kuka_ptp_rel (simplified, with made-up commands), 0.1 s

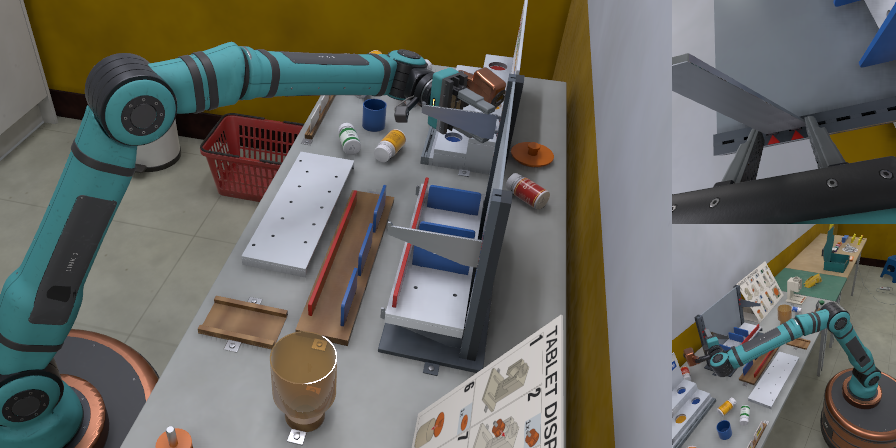R joints -52 27 78 -92 85 15, 773 554 231, 84 -54 0, 0 0 -100, 49. Base. Camera 890 -531 868, -26 72 -64, 93 36 2

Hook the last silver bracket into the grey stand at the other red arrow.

PTP_REL {A1 0.05, A2 0.05, A3 -0.06, A4 -0.01, A5 -0.05, A6 -0.01}
GRIP(39.2)
